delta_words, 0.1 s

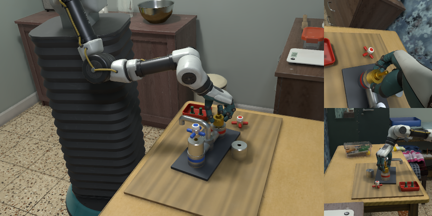R 150 592 939, -1 100 0, 96 1 26, 30, tips 13 25 124, 24 70 126, 6 69 125, -9 40 61, -20 39 55. Base. Camera 682, -3 50 87, 100 7 0

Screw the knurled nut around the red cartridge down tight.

R right 1 away 1 cw 27 close 15t504514497i499492498m500493498r500500498l500500499 B500500500
